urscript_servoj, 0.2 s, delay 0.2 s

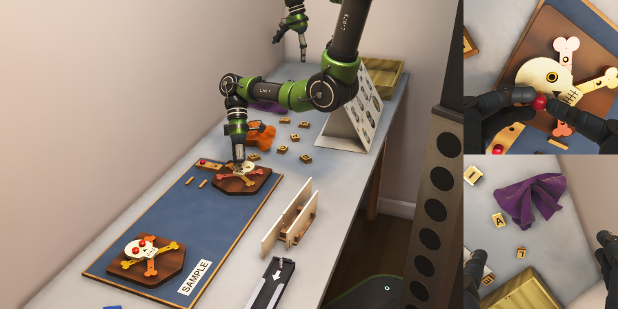R joints -8 51 38 0 -111 1, 737 -134 239, 31 4 -95, 94 12 31, 126, tips 0 -75 146, 12 74 147, -12 74 147. L joints 12 5 79 -30 -112 -49, 412 346 54, -3 1 -100, -84 54 3, 9, tips 0 14 129, 12 -13 130, -12 -12 130. Torso joints 803. Base. Camera -636 1065 815, 72 -48 -50, -57 -82 -4
servoj([-0.1321, 0.8938, 0.6579, 0.0031, -1.9342, 0.0112]) # right
rq_move(0) # right
set_thumb([0.000, -0.075, 0.146]) # right
set_index([0.012, 0.074, 0.147]) # right
set_middle([-0.012, 0.074, 0.147]) # right
servoj([0.2087, 0.0798, 1.3745, -0.5284, -1.9624, -0.8583]) # left
rq_move(236) # left
set_thumb([0.000, 0.014, 0.129]) # left
set_index([0.012, -0.013, 0.130]) # left
set_middle([-0.012, -0.012, 0.130]) # left
set_torso([0.803])
set_base([0.000, 0.000, 0.0000])

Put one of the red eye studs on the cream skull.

servoj([0.2066, 0.0843, 1.3500, -0.5233, -1.9464, -0.8452]) # left
rq_move(242) # left
set_thumb([0.000, 0.013, 0.128]) # left
set_index([0.012, -0.012, 0.130]) # left
set_middle([-0.012, -0.011, 0.130]) # left
set_base([0.000, 0.000, -0.0003])
